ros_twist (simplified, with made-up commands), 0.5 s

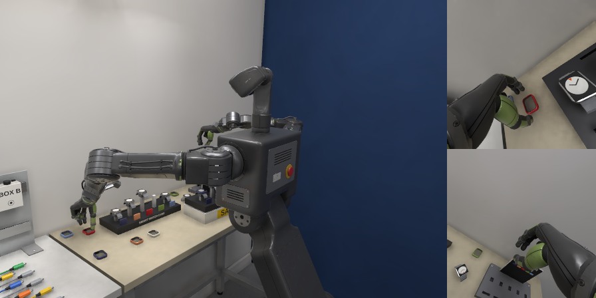R 538 -310 287, 37 0 -93, 93 0 37, 16, tips 15 31 125, 24 62 125, 6 62 125, -10 40 66, -22 39 59. L 628 289 39, 0 1 -100, -100 3 0, 59, tips 15 -10 125, 24 -84 126, 6 -84 125, -10 -40 66, -22 -39 59. Base. Camera -532 947 657, 58 -78 -23, -80 -60 3

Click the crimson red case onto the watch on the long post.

right_twist: {linear: {x: 0.000, y: 0.000, z: 0.000}, angular: {x: 0.00, y: 0.00, z: 0.00}}
right_gripper: {position: 0.016}
right_thumb: {thumb_x: 0.000, thumb_y: 0.000, thumb_z: 0.000}
right_index: {index_x: 0.000, index_y: 0.000, index_z: 0.000}
right_middle: {middle_x: 0.000, middle_y: 0.000, middle_z: 0.000}
right_ring: {ring_x: 0.000, ring_y: 0.000, ring_z: 0.000}
right_little: {little_x: 0.000, little_y: 0.000, little_z: 0.000}
left_twist: {linear: {x: 0.000, y: -0.005, z: -0.013}, angular: {x: -0.01, y: 0.00, z: 0.00}}
left_gripper: {position: 0.060}
left_thumb: {thumb_x: 0.000, thumb_y: 0.000, thumb_z: 0.000}
left_index: {index_x: 0.000, index_y: 0.000, index_z: 0.000}
left_middle: {middle_x: 0.000, middle_y: 0.000, middle_z: 0.000}
left_ring: {ring_x: 0.000, ring_y: 0.000, ring_z: 0.000}
left_little: {little_x: 0.000, little_y: 0.000, little_z: 0.000}
cmd_vel: {linear: {x: 0.000, y: 0.000}, angular: {z: 0.000}}
